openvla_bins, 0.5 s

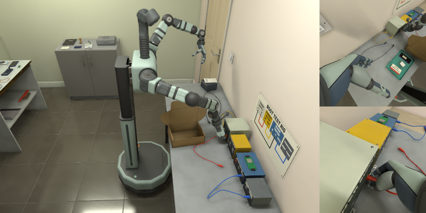R 458 208 1554, 51 48 72, 1 83 -56, 0, tips 10 32 104, 13 49 106, 6 38 53, -8 36 46. L 309 -385 1796, -59 81 6, -80 -57 -18, 81, tips 13 10 103, 18 -89 104, 3 -89 105, -11 -90 102. Base. Camera 1150, -1 -80 -60

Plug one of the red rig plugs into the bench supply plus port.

128 128 128 128 128 128 30 128 118 129 127 140 128 128 127 131 128 127 130 128 128 128 128 128 128 255 128 128 128 128 128 128 128 128 128 128 128 128 128 128 128
